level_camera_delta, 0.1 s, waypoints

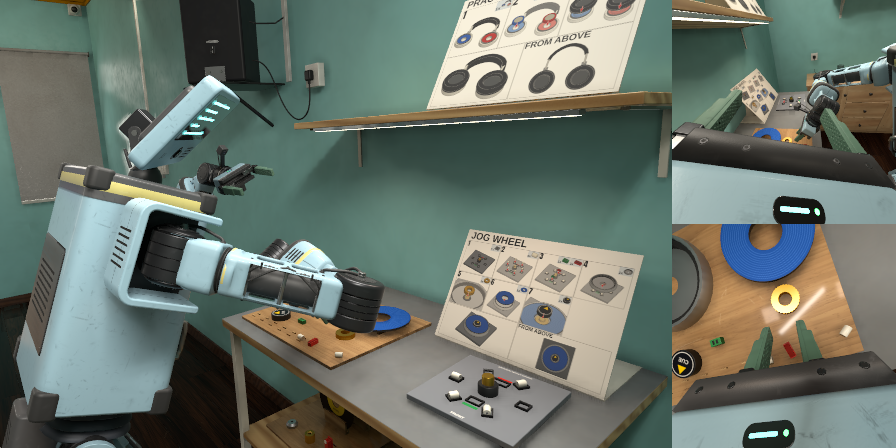R -60 457 1125, 46 84 29, 53 0 -85, 34. L -235 120 1309, 75 7 -65, -63 36 -69, 110. Base. Camera 538, -1 19 98, 100 5 0

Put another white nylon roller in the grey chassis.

R475505511500503500500 L500500500500500500500 B500500500
